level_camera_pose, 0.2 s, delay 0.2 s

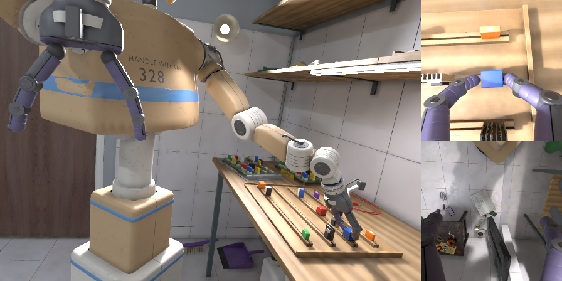R -160 65 335, 0 100 0, 98 0 18, 126, tips 0 -74 146, 0 74 147. L 450 361 702, 51 86 8, 15 0 -99, 31, tips 0 24 146, 0 -24 146. Base. Camera 1204, 2 19 98, 99 -11 0
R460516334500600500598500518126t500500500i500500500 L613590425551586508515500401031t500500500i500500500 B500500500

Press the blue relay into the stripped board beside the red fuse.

L613590425551586508515500401007t500474490i500536484
